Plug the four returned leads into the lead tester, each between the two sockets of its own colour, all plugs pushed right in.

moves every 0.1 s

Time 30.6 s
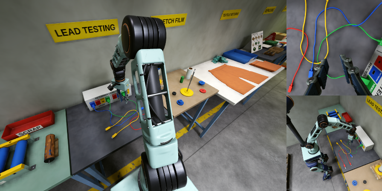C543 R467639387500600501409500541032e500519323

R554504502499523500500
R553508502500522500500
R549512502500521500500e516498501
R537513502500517499500e513501505
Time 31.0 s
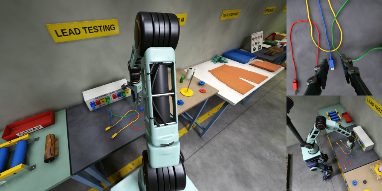C543 R489643388499600500427499568032e507517322

R525511501499511499500e507502505
R511506500500505500500
hold
R500500500
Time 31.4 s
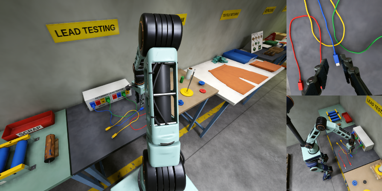C543 R494645388499600500432499573032e509518323

R500500500500500499500
hold
hold
R502510503500501500500
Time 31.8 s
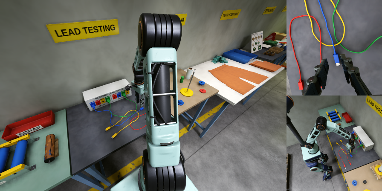C543 R494646388500600500432500573032e509518323

R505520506
R507529508500502500500
R507531508500502500500
R504529505
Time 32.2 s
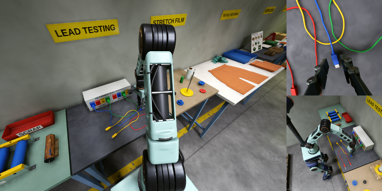C543 R497658391500600500434500575032e509524330

R502524502
R500519500
R500514500
R500508500
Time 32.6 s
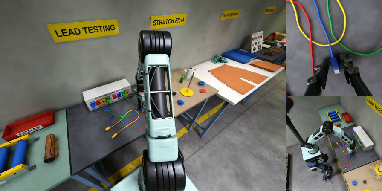C543 R497666391500600500434500575032e508528335

hold
hold
R500500500500500500468
R500500500
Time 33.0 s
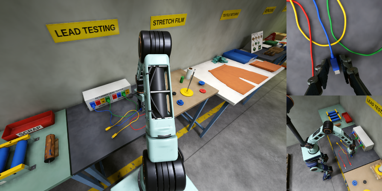C543 R497666391500600500434500575024e508529335

hold
hold
hold
hold
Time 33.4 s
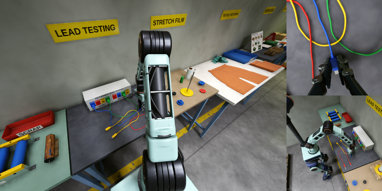C543 R497666391500600500434500575015e508529335

hold
hold
R499491500500494500500
R496481501501487500500
R489470503501478500500
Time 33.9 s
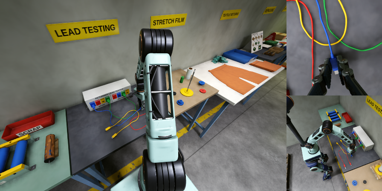C543 R496662391500600501427500569015e509527333

R479463505501471501500
R469464508501467500500
R461472510501467500500
R454486512501466500500e493507508
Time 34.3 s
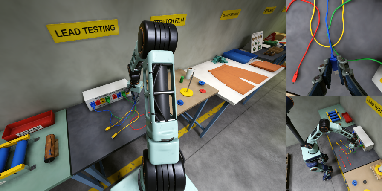C543 R483648395499600502404499529015e508523329

R450498514501466500500e491515516
R450506515501466500500
R453510516502467500500
R462514520503469500500
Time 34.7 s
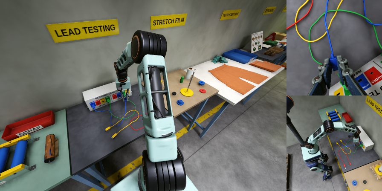C543 R462649401499600502403499477015e503531337

R473516523502472500500
R483513520501481501500
R491508515501490501500
R495503509
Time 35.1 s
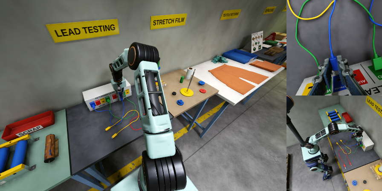C543 R454654409498600503414500450015e499541344

R498501504501499500500
hold
hold
R500500500
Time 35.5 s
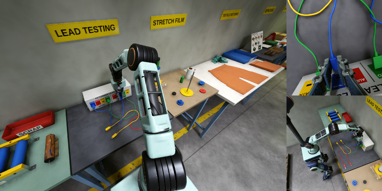C543 R453654410498600504414500449015e499541345

hold
R499500501
R498500504500499499500
R497500506
R496500506
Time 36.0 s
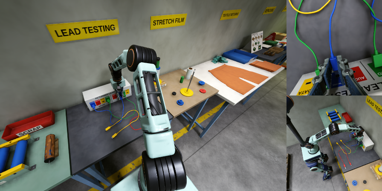C543 R452654412499600504415501448015e498543346

R496500507
R495500508
R495500509
R493500511
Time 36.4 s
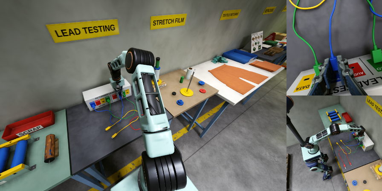C543 R451654415499600503415501448015e496546347

R492500513
R491501515
R491501515
hold
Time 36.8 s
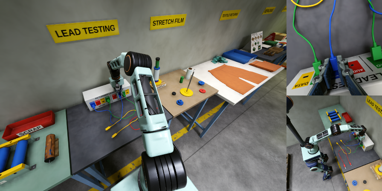C542 R449654417501600501415501448015e494550350

R494501509
R499501501504500502500
R501501497
hold
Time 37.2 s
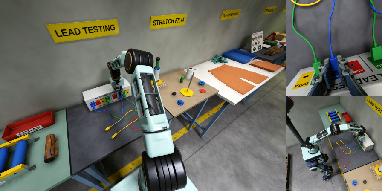C543 R450654416499600505415501448015e496546347

R501500498
hold
hold
R501500498499500500510
hold
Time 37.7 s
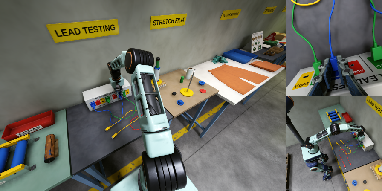C543 R450655415499600504415501448017e496546347

hold
hold
hold
hold
R501494498
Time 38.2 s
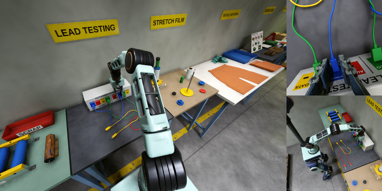C543 R450654415499600504415501448025e496546347

R501486494500498500500
R500478485500491500500
R498476474500482499508
R495481461500472498500e512474482
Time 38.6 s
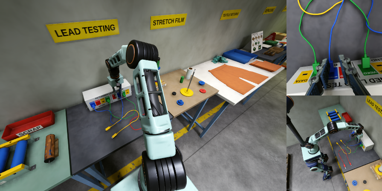C543 R450645407499600504426502432029e499538342

R492488452500464498500
R490496448499460498500
R490501446499459498500
R490504445498459498500
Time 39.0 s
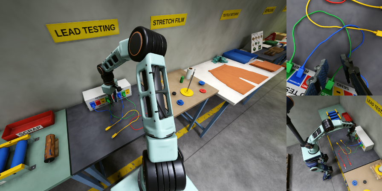C543 R446644384499600503478503403033e503528334

R489503445498459499500
R489504446499459499500
R490507446499459499500e504493493
R491514450499460499500
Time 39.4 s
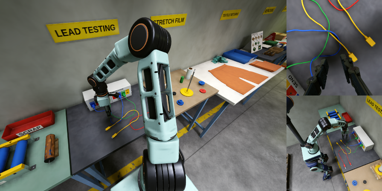C543 R442646360500600502538502408033e505523329

R492521458498463499500
R494521468498470499500
R496516480499480500500
R498509490499490500500
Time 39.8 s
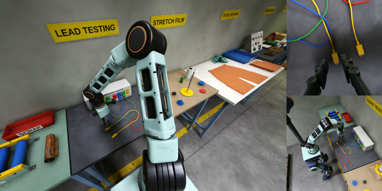C543 R439654348500600500571500430033e502525330

R499503497
hold
hold
R500508500500502500500
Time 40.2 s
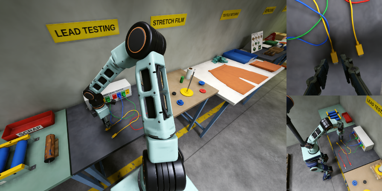C543 R439655348500600500571500430033e502525331

R500517500500503500500
R500521499500503500500
R500520499500503500500
R501516499
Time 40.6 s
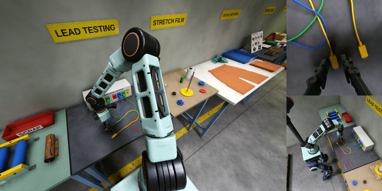C543 R439664347501600499568499427033e498529334

R500512500
R500506500
hold
hold
R500500500500500500467
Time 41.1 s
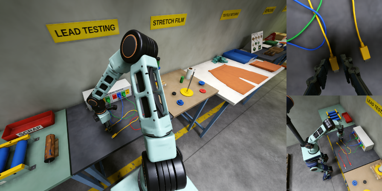C543 R439666347500600500568499427033e497530335

hold
hold
hold
hold
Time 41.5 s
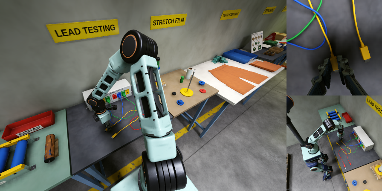C543 R439666347500600500568499427016e497530335

hold
hold
hold
R501492501500504500500
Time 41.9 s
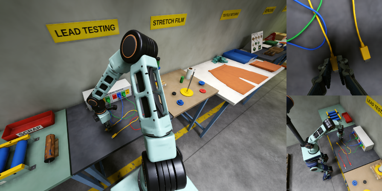C543 R439666347500600500568499426016e497530335

R501482502501510501500
R505471507501516501500
R509463514500521500500
R512461522499525500500e520484485
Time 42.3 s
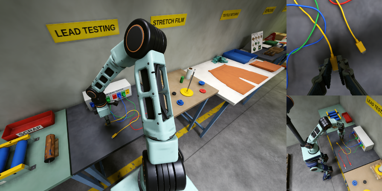C543 R442652352500600501546501411016e502523329

R515464528500526500500e519487487
R519476534500525501500
R521487539500525501500
R524497543500526500500
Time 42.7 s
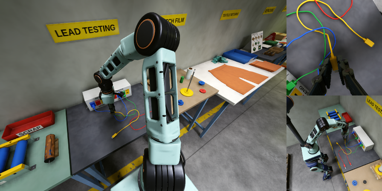C543 R450643367499600501509501400016e509520325

R525502545501526500500
R525504545501525501500
R525504545501525501500
R525504545501525501500
